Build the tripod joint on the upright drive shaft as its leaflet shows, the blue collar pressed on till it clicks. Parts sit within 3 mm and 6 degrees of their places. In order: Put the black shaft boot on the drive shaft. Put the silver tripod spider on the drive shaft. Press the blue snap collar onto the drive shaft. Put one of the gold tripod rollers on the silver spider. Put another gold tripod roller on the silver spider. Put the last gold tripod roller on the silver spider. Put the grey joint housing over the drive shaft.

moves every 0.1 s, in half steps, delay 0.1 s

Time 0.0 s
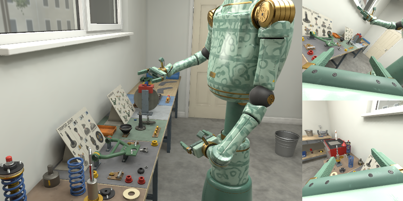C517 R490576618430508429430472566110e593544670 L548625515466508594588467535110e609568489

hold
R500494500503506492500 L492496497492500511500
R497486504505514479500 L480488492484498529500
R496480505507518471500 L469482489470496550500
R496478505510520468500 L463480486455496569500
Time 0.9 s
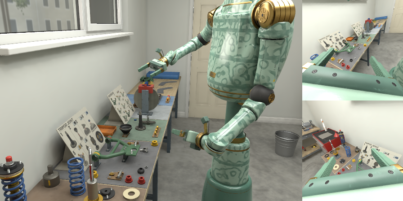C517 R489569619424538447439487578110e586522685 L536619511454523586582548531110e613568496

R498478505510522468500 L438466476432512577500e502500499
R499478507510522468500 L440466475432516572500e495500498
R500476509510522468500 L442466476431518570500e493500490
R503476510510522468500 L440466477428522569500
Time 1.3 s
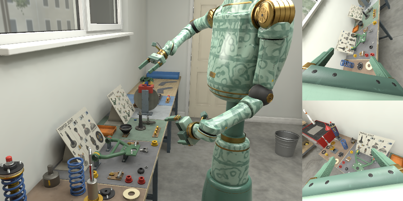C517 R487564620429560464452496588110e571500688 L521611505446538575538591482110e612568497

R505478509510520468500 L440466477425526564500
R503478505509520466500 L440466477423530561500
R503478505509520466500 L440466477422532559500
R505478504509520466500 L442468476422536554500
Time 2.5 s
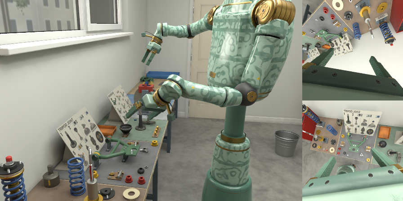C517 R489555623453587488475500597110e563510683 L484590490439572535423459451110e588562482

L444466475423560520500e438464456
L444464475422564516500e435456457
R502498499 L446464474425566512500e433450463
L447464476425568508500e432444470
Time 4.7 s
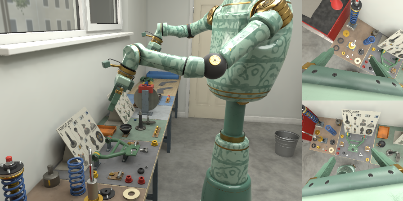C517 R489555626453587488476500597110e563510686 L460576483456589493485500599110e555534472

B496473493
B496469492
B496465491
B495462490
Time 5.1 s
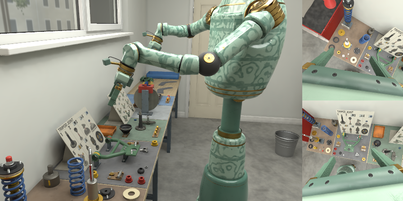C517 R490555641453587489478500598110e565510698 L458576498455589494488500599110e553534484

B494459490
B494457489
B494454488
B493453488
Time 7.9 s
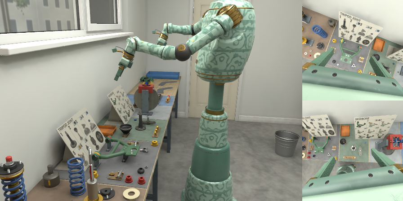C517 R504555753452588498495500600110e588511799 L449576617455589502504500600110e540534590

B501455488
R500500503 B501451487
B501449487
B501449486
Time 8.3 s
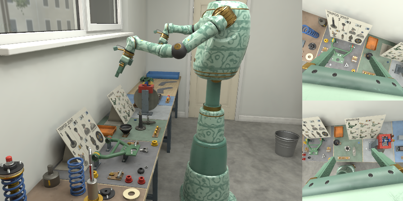C517 R507555774452588499498500600110e592511814 L447576640455589503507500600110e538534606

B501450486
B501449487
B501451488
B501452487
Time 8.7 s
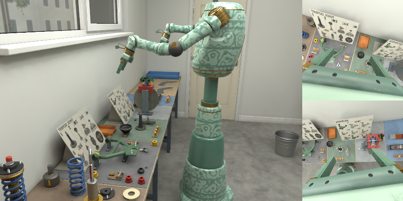C517 R511555802452588501502500600110e599510841 L446575671455589505512500599110e535534636

B501455488
B501457489
B501462490
B500467491
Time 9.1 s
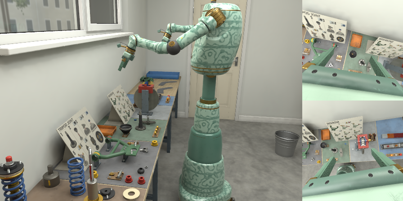C517 R516556823452588502505500600110e604510859 L446575694456589506515500599110e534534656

B500471492
B501476494
B501482495
B500488497
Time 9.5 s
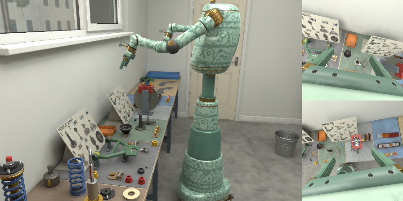C517 R519555834452587503507500600110e607510868 L447575707456589507517500599110e533534666

hold
hold
hold
hold
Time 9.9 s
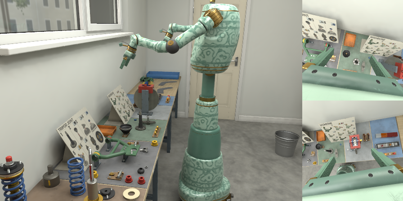C517 R519555837452587504508500600110e608510871 L447575709456589507517500599110e534534670

hold
hold
hold
hold
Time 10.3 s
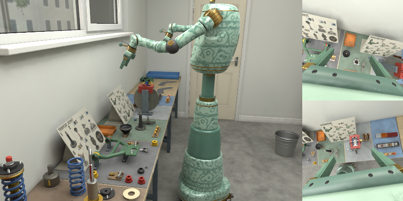C517 R519556837452588504508500600110e608510871 L447575709456589507517500599110e534534669

hold
hold
R500504500 L500504500
R501510501e499506501 L501510501e499508499
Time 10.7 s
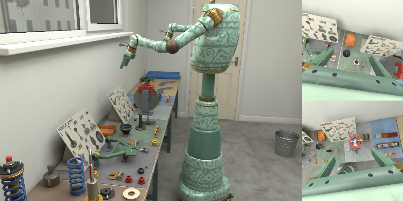C517 R519555836452587504508500600110e608510871 L447576709456589508517500599110e534534669

R501518501e500512503 L501518501e498518496
R501524499e500518503 L501524499e498524496
R501530499e499526501 L500528497e498530496
R500534500e499532501 L500534500e497536497
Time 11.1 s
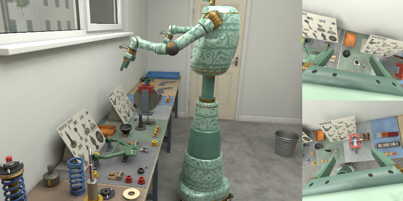C517 R519560836452588504507500600110e608513871 L447580709456589507517500599110e533538669

R500542500e499540501 L501544501e497542497
R500548500e500542500 L501548501e500542497
R501554499e500542500 L500554500e501544499
R501550499e500540500 L501550499e499544499
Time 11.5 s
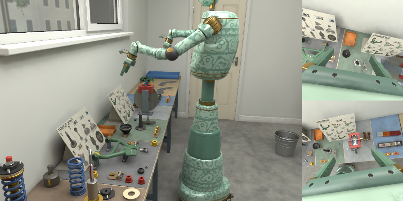C517 R519569837452587504508500600110e608521871 L447590709456589507517500599110e533546668

R501546499e500540500 L501546499e500544497
R500542500e500540500 L501540499e499542499
R501540501e500540500 L500540500e499540499
R501538501e500538500 L500538500e497540497
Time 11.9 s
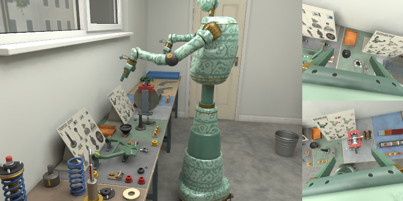C517 R519579836452587504508500600110e608529871 L447599709456589507517500599110e533555668

R501540499e499540501 L500540500e497542497
R501542499e499542501 L501542499e499544499
R500544500e499542501 L501546499e499544499
R500542500e499540501 L501544499e499542499
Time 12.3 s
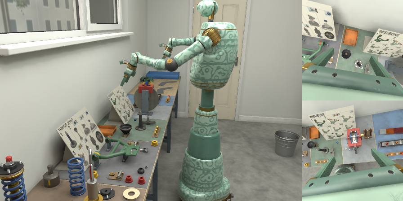C517 R519589836452588504508500600110e608540871 L447610709456589507517500599110e533566667

R500540500e499538501 L500540500e499540499
R501540499e499536501 L500538500e499540499
R501540499e499536501 L500538500e497540497
R501540499e499538501 L501540499e497542497
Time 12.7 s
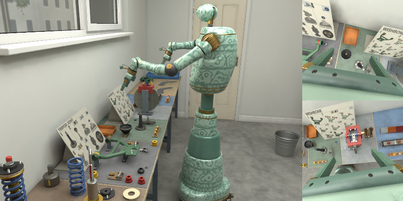C517 R519598836452587504508500600110e608548872 L447618709456589507517500599110e532574667

R500540500e499540501 L500540500e497542497
R500540500e499538501 L501540501e497544497
R501544499e499540501 L501544501e497546497
R503544500e499540501 L501544499e497546497
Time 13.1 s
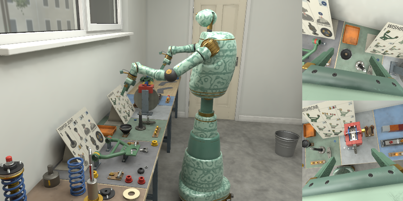C517 R519607836452587504508500600110e607556872 L447627709456589507517500599110e532584666

R501542501e499540501 L501544499e497544497
R500540500e499536501 L500540500e497542497
R500540500e497536503 L500540500e497542497
R500540500e497536503 L500540500e496542496
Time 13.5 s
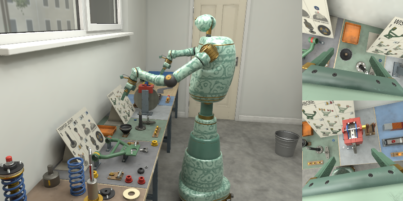C517 R519615836452587504507500600110e607562872 L447635709456589507517500599110e532591666

R501542499e499538501 L501544499e496544496
R501542499e499536501 L501542499e497544497
R501540499e497536503 L501540499e497544497
R500536500e497534503 L500536500e496542496
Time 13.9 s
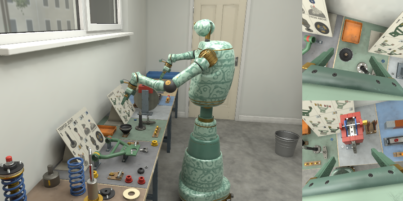C517 R519625836452587504508500600110e607571873 L447645709456589507517500599110e531602665

R500540500e497534503 L500540500e494542494
R500538500e497534503 L500538500e494542494
R501540501e497534503 L501540499e496544496
R501540501e497532503 L500540500e496544496
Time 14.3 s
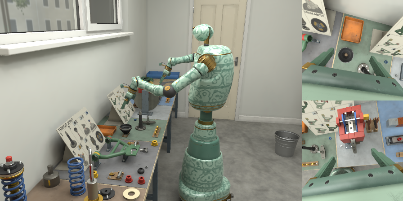C517 R519632836452587504507500600110e606577873 L447652709456589507517500599110e530609664

R501542499e496534502 L501544499e494546494
R501542499e496534502 L500542500e494546494
R500542500e497534503 L500542500e494544494
R500540500e496530502 L501538501e493542493
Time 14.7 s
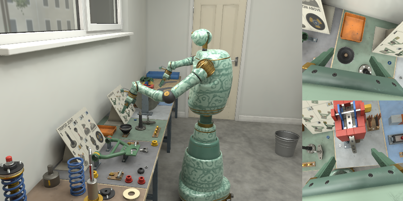C517 R519642837452587504508500600110e606585874 L447662709456589507517500599110e529620662

R501538499e494530503 L503538500e493542493
R501538499e497528503 L501538499e493542493
R503538500e497528503 L500538497e493542493
R501536501e497526503 L500534500e491542492
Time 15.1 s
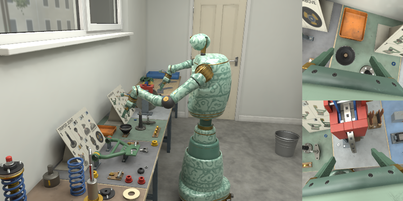C517 R519649836452587504508500600110e605590874 L447669709456589507517500599110e528627661

R500530500e496524504 L501528501e488542492
R500522500e497516503 L500522500e491532492
R501514499e499510501 L501514499e493518493
R503508500 L501506499e496506496
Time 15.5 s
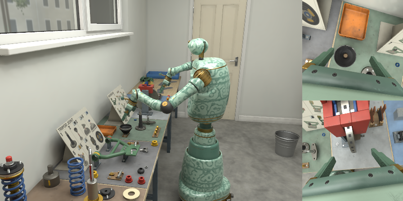C517 R519655836452587504508500600110e605595875 L447675709456589507517500599110e526635659

R503504500 Le497500497
hold
hold
E505499
E525493
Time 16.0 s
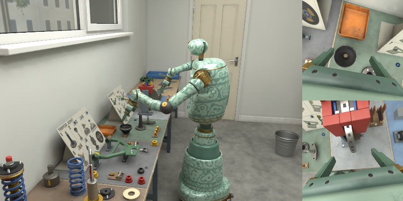C517 R519655836452587504508500600110e605595875 L447675709456589507517500599110e526636658

E557485
E592476
E619469
E631466
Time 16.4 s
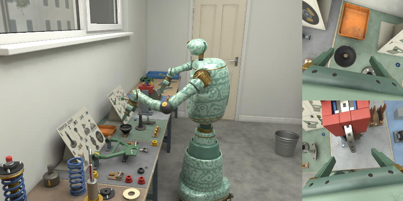C517 R519655836452587504508500600110e605595875 L447675709456589507517500599110e526636658

E625468
E603474
E568483
hold
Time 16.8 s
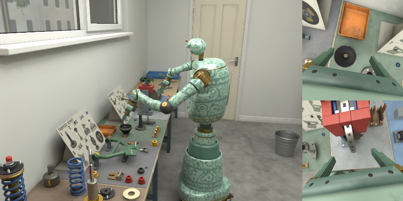C517 R519655836452587504508500600110e605595875 L447675709456589507517500599110e526636658

hold
hold
hold
hold
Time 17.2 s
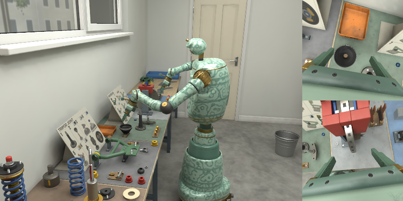C517 R519655836452587504508500600110e605595875 L447675709456589507517500599110e526636658

hold
L502512496
L502528492
L502538488500498500500
L502538488
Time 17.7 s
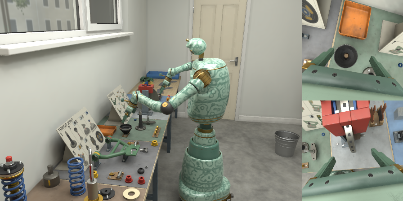C517 R519655836452587504508500600110e605595875 L447680707456589507517500599110e527637658

L502528490
L502516494
hold
hold
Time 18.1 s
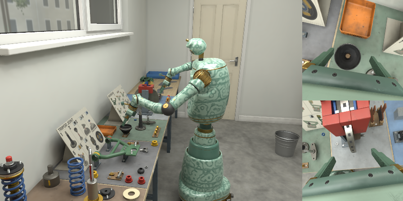C517 R519655836452587504507500600110e605595875 L447684706456589507516500599110e528638657

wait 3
L502512490
L502524480502500502500
L502538482
L502544492
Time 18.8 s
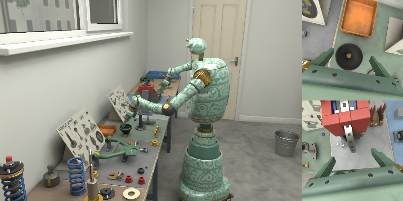C517 R519655837452587504507500600110e605595875 L448687704455589507516500599110e529639656

L502546500
L500540502
L500528500
L500516500
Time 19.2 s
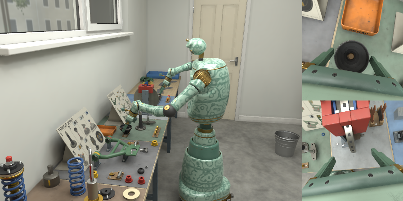C517 R519655837452587504508500600110e605595875 L448697703455589508516500599110e531642657

hold
hold
hold
L502500498500500500476
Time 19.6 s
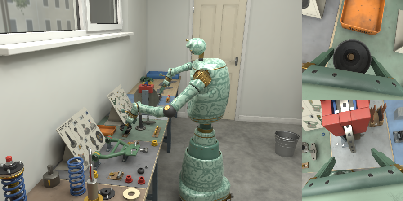C517 R519655837452587504508500600110e605595875 L448698704455589508516500599110e531642658

hold
hold
hold
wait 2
L500478500
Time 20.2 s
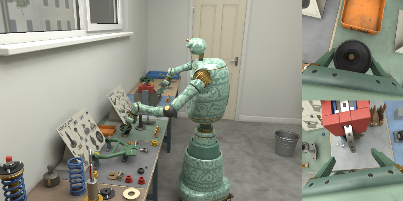C517 R519655836452587504508500600110e605595875 L448698703455589508516500599098e531642657

L502454502
L510430514500502500500
L523420528500506500500
L537418547500510500500
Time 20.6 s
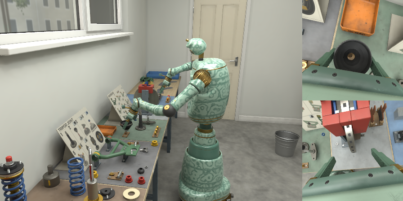C517 R519655836452587504507500600110e605595875 L449688705455589508517500599098e530640656

L549424561500514498500
L555428569500516498500
L557430569500516500500e490498524
L557430571500516500500
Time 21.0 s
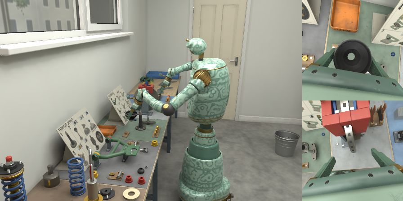C517 R519655836452587504508500600110e605595875 L460671719456589513528500596098e528638657

L557430569500516498500
L555430571500516498500
L553436567500514500500
L541466551500510500500
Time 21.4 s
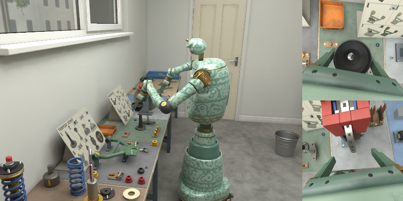C517 R519655837452587504508500600110e605595875 L471657733458589517538500592098e524636664

L525496531500506500500
L512514512
L504514504502502500500
L502508502
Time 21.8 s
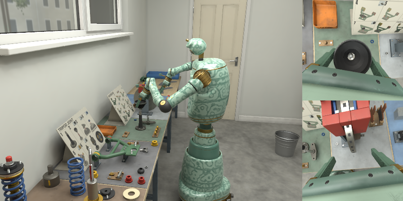C517 R519655836452587504507500600110e605595875 L475658738458589519541500591098e524636666

hold
hold
hold
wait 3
L498510498496500500500
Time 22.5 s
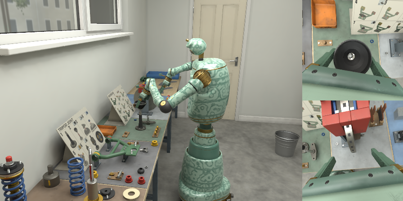C517 R519655837452587504508500600110e605595875 L475659738458589519541499591098e524637666

L498524498494500500500
L500544500
L500562500
L500576498
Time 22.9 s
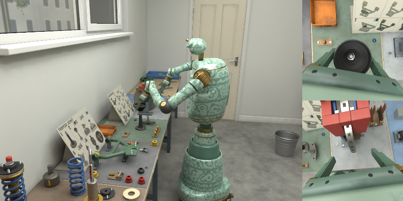C517 R519655837452587504508500600110e605595875 L474666738459590517541502591098e525638666

L500580498e528532499
L502574500
L502564500
L500548498
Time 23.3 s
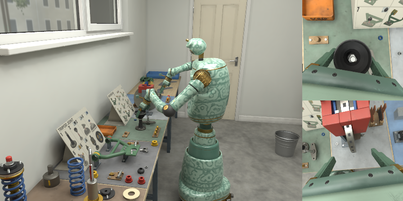C517 R519655836452587504508500600110e605595875 L474682738459590517541502591098e531644666

L502534498
L502522500
L500516500
hold
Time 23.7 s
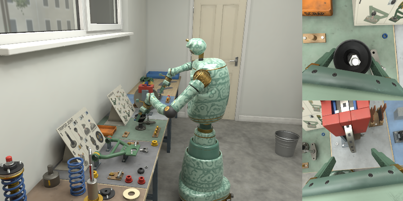C517 R519655836452587504508500600110e605595875 L474689738458589517541502591098e533646666

hold
L502502500498500500512
hold
L500500500
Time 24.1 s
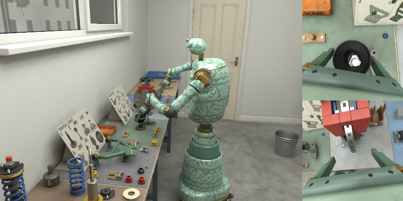C517 R519655836452587504508500600110e605595875 L474689738458589516541502591110e533646666

hold
R500498496500500500487 L500494498
R500502480500502498500 L502476500
R501506458500504496475 L502454496
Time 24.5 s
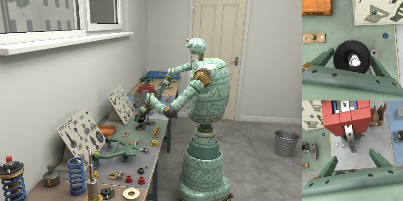C517 R519656835452588504508500600097e604597875 L474688738458589516541502591110e532646666

R495510432498506496500 L510440482500494500500
R490516416498508496489 L523444462502486500494
R472526411500506496500 L541470435502478498500
R452536419502504496500 L554498411500472496494
